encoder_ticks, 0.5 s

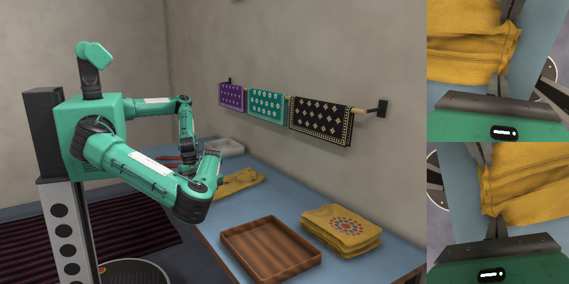R joints 66 41 -84 114 -103 78 -39, 478 -107 17, -7 21 -97, 94 35 1, 2. L joints 88 24 -111 119 71 -61 30, 433 6 17, 6 -19 -98, -94 -35 1, 3. Torso joints 606. Base. Camera 278 -1190 637, 20 93 -31, 98 -22 -3
2796,2513,1096,3340,879,2935,1602,2,3044,2323,781,3401,2854,1353,2388,3,606,0,0,2048

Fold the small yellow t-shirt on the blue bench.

2838,2508,1112,3341,924,2964,1605,0,3080,2344,806,3411,2907,1335,2359,0,608,0,0,2048
